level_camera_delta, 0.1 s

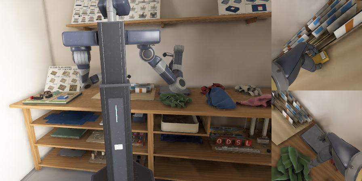R 299 254 1431, 0 100 0, -8 0 100, 96, tips 15 -12 123, 21 106 124, 4 106 125, -13 107 122, -28 104 102. L -133 444 1599, 0 100 0, -20 0 -98, 34, tips 15 -22 125, 24 -71 126, 6 -70 125, -10 -40 66, -21 -39 59. Base. Camera 477, -1 26 97, 100 3 0

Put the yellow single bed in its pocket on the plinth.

R500500500 L500500500500500500485t500496499i499503499m500502499r500500500l500500501 B500500500
